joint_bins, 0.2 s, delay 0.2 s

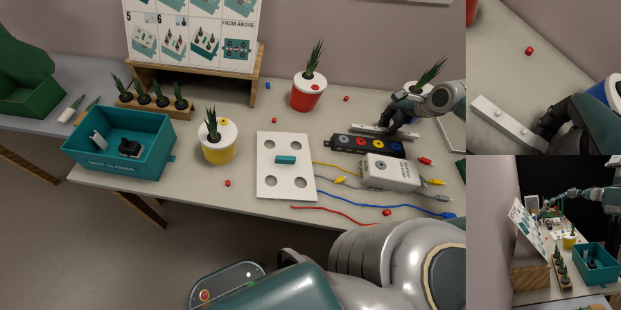R joints 98 107 -113 85 81 -47 16, 332 -660 35, -12 7 -99, 83 -53 -14, 13, tips 15 32 123, 23 60 125, 7 60 125, -10 40 64, -21 39 57. Torso joints 670. Base. Head -22 57. Camera 116 -33 557, 50 -20 -84, -37 -93 0

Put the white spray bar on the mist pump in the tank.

136 127 132 152 113 110 155 0 128 128 128 128 128 128 128 128 128 128 128 127 128 129 127 131 128 128 128 128 128
